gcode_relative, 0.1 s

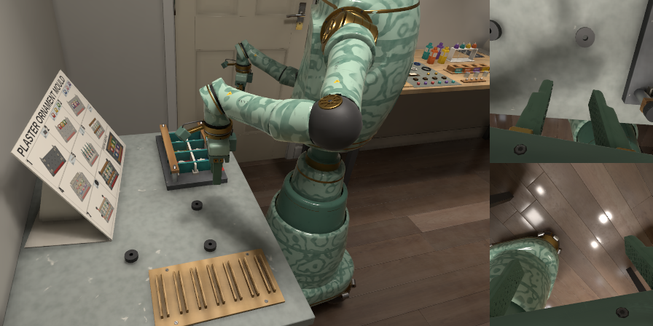R 355 -384 -9, 0 0 -100, 0 -100 0, 110. L 322 379 124, -1 0 -100, 29 -96 0, 40. Base. Camera 201 1098 679, 6 -82 -58, -99 -13 8

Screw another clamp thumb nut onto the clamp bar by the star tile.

T2 G91 G1 X-2.5 Y19.9 Z0.1 A0.1 B0.2 C10.1 S40.4
